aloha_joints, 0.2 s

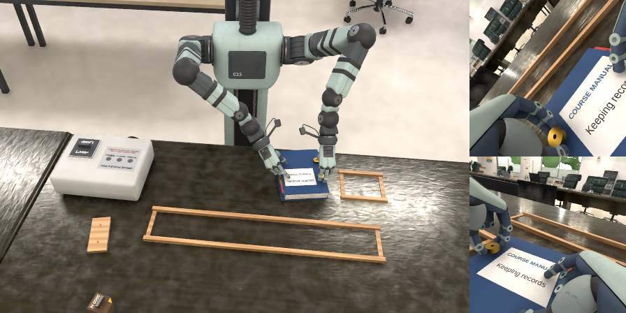R joints 111 3 51 102 15 29 11, 492 143 44, -4 65 -76, 100 7 2, 34, tips 17 8 105, 15 73 106, 5 37 61, -8 34 54. L joints 138 36 19 115 26 14 -25, 523 265 51, 0 0 -100, -100 -1 0, 23, tips 13 -22 105, 20 -57 105, 5 -57 105, -8 -34 55. Torso joints 592. Base. Camera 1559 -21 1170, -71 -1 -71, -2 100 0
[2.410, 0.624, 0.332, 2.003, 0.460, 0.238, -0.434, 0.28, 0.013, -0.022, 0.105, 0.020, -0.057, 0.105, 0.005, -0.057, 0.105, -0.008, -0.034, 0.055, 1.932, 0.046, 0.893, 1.783, 0.269, 0.508, 0.196, 0.42, 0.017, 0.008, 0.105, 0.015, 0.073, 0.106, 0.005, 0.037, 0.061, -0.008, 0.034, 0.054, 0.592, 0.000, 0.000, 0.000]

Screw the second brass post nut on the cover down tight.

[2.392, 0.560, 0.362, 2.009, 0.561, 0.283, -0.213, 0.21, 0.013, -0.026, 0.104, 0.020, -0.055, 0.105, 0.005, -0.055, 0.105, -0.008, -0.034, 0.055, 1.918, 0.034, 0.888, 1.772, 0.275, 0.497, 0.196, 0.47, 0.012, 0.005, 0.105, 0.012, 0.074, 0.106, 0.005, 0.037, 0.061, -0.008, 0.034, 0.054, 0.591, 0.000, 0.000, 0.000]
